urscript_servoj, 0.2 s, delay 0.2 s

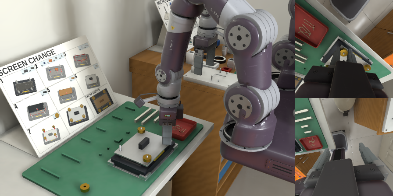R joints 0 -8 34 112 0 42 0, 345 -188 177, 0 0 -100, 0 -100 0, 94. L joints -10 10 33 124 -1 13 -140, 309 145 61, -1 1 -100, -48 88 1, 24. Torso joints 689. Base. Camera -127 947 682, 47 -75 -47, -84 -54 1
servoj([-0.0058, -0.1468, 0.5955, 1.9547, -0.0013, 0.7393, 0.0067]) # right
rq_move(0) # right
servoj([-0.1755, 0.1725, 0.5808, 2.1669, -0.0174, 0.2291, -2.4514]) # left
rq_move(189) # left
set_torso([0.689])
set_base([0.000, 0.000, 0.0000])

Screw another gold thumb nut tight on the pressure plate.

servoj([-0.1776, 0.1759, 0.5769, 2.1693, -0.0272, 0.2264, -2.8384]) # left
rq_move(148) # left
set_base([0.000, 0.000, -0.0002])
